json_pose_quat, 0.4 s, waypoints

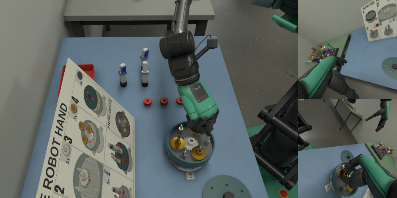R 497 -179 119, 3 -1 -100, 9 100 0, 7, tips 15 35 124, 24 58 125, 7 58 125, -10 42 56, -22 42 51. L 543 178 241, 0 0 -100, -100 0 0, 96, tips 15 12 123, 21 -106 124, 4 -106 125, -12 -107 122, -28 -104 102. Base. Camera 849 8 686, -42 -46 -78, -75 66 2
{"right": {"position": [0.497, -0.179, 0.119], "rotation": [0.014, 0.043, 0.999, -0.002], "gripper": 0.007, "thumb": [0.015, 0.035, 0.124], "index": [0.024, 0.058, 0.125], "middle": [0.007, 0.058, 0.125], "ring": [-0.010, 0.042, 0.056], "little": [-0.022, 0.042, 0.051]}, "left": {"position": [0.543, 0.178, 0.241], "rotation": [0.000, 0.707, -0.707, 0.000], "gripper": 0.096, "thumb": [0.015, 0.012, 0.123], "index": [0.021, -0.106, 0.124], "middle": [0.004, -0.106, 0.125], "ring": [-0.012, -0.107, 0.122], "little": [-0.028, -0.104, 0.102]}, "base": [0.000, 0.000, 0.000]}

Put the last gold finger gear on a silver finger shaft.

{"right": {"position": [0.496, -0.179, 0.111], "gripper": 0.000, "thumb": [0.015, 0.044, 0.121], "index": [0.023, 0.054, 0.124], "middle": [0.006, 0.053, 0.123], "ring": [-0.011, 0.042, 0.056], "little": [-0.021, 0.041, 0.051]}, "left": {"position": [0.542, 0.178, 0.242]}}
